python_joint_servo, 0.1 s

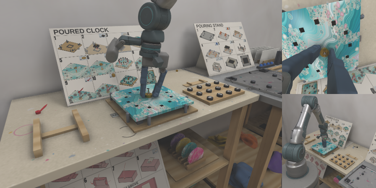R joints -2 42 105 9 27 46, 597 42 38, 9 8 -99, 77 62 12, 25. Torso joints 212. Base. Camera 253 497 280, 57 -72 -39, -79 -62 -2
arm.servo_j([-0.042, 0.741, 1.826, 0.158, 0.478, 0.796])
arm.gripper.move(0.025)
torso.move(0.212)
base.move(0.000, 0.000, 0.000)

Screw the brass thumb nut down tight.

arm.servo_j([-0.043, 0.739, 1.834, 0.139, 0.465, 0.908])
arm.gripper.move(0.000)
